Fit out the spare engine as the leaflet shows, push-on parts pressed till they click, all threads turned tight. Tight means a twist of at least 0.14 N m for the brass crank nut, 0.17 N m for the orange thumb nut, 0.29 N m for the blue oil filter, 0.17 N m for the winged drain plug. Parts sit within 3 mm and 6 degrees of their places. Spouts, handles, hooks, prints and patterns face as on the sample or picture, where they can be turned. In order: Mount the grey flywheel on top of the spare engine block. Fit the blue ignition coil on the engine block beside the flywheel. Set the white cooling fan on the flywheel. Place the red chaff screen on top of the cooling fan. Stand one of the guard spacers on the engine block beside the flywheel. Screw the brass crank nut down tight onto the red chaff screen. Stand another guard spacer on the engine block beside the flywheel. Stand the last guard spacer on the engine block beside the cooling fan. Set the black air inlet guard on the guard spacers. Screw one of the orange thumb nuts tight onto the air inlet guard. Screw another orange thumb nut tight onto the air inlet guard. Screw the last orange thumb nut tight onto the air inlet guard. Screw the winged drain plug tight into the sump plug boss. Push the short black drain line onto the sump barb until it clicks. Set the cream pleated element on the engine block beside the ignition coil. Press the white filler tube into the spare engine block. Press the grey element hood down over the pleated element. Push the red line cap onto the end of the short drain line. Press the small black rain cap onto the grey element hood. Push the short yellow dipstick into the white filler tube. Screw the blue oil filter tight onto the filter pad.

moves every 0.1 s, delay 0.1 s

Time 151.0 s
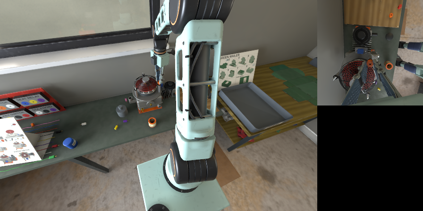C552 R500617393499600500541500409022e515509315

R500501500500553500500
R499501500500554500500
R499501500499554500500
R499501500500552500500
R499501500500552500500
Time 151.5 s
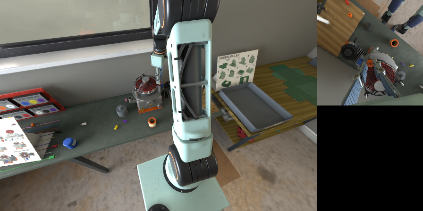C552 R500617393500600500453500412022e510509314

R500501500500553501500
R500501500500553500500e486501498
R499501500500553500500
R499501500500553500500
R500501500500553500500
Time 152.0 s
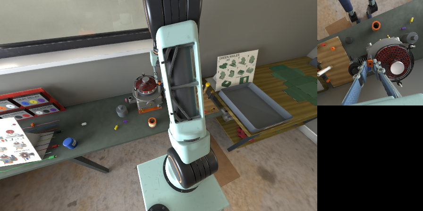C552 R500617393500600500400500491022e504510314

R500501500500554500500
R500501500500553500500
R500501500500553500500
R500501500500553500500
R500501500500552500500e484505498
